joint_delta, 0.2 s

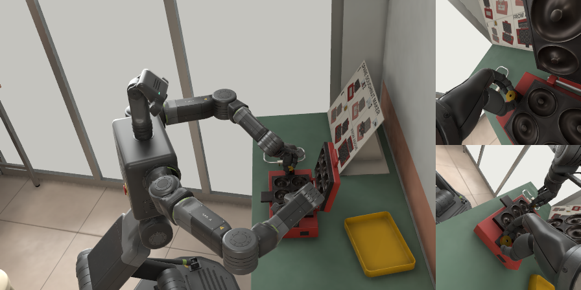R joints 102 71 -104 102 124 -64 -65, 424 -287 85, -1 0 -100, 7 100 0, 21, tips 15 27 124, 24 63 125, 6 64 125, -10 43 56, -22 42 51. L joints 91 -2 -90 79 52 -108 117, 520 -50 87, 1 0 -100, -76 -65 -1, 21, tips 15 -28 124, 24 -64 125, 6 -64 124, -10 -43 55, -22 -42 51. Torso joints 236. Base. Camera -35 -1360 1372, 17 76 -62, 94 -31 -12

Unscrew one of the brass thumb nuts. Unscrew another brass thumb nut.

R514534489550447566625502t500499500i500503500m500503500r500500500l501499500 L525537470558510571437503t501501500i500497500m500497500r500500500l500501500 B500500500
